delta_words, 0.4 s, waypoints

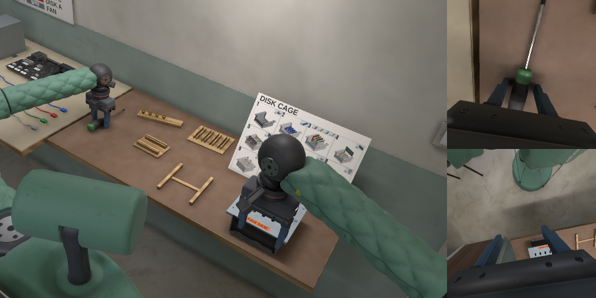R 170 692 612, 0 100 0, -86 0 52, 80. L -357 1021 1398, -3 100 -4, 85 0 -52, 52. Base. Camera 1034, 8 61 79, 99 -13 0

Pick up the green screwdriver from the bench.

R right 0 L left 1 tipaway 0 close 40 B500500500
